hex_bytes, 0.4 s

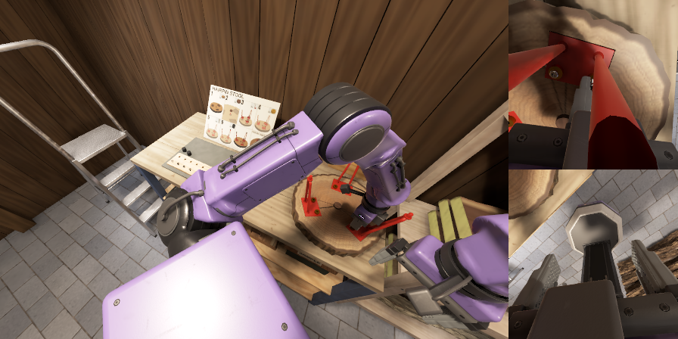R 283 388 47, 0 100 0, 53 0 -85, 94. L 365 583 250, 4 100 -5, -80 0 -59, 9. Base. Head 58 49. Camera 665, 0 75 66, 100 0 0

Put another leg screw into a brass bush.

8008008008008008000007EA7FE802800800800F33800800800800800
